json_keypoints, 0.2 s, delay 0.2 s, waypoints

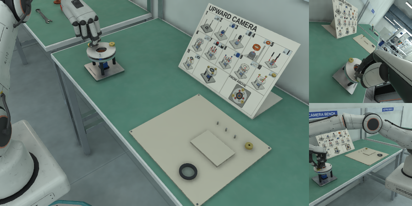R 575 396 124, 1 -7 -100, 7 -99 7, 0, tips 35 65 172, 33 80 177, 9 79 175, -14 60 81, -31 59 74. Camera 101 -565 720, 48 56 -68, 76 -65 0
{"arm": {"points": [574.0, 405.2, 244.1, 574.2, 406.4, 123.7, 575.7, 386.5, 125.2], "thumb": [34.6, 64.9, 172.1], "index": [33.0, 79.8, 177.4], "middle": [8.6, 79.3, 175.4], "ring": [-14.1, 60.3, 81.3], "little": [-31.0, 58.7, 73.8]}}

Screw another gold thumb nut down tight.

{"arm": {"points": [565.2, 411.4, 246.1, 560.4, 426.6, 124.6, 575.2, 379.3, 128.2], "thumb": [21.3, 39.7, 176.6], "index": [33.2, 91.0, 177.5], "middle": [8.7, 92.6, 177.9], "ring": [-14.1, 57.8, 88.2], "little": [-30.9, 56.4, 79.4]}}
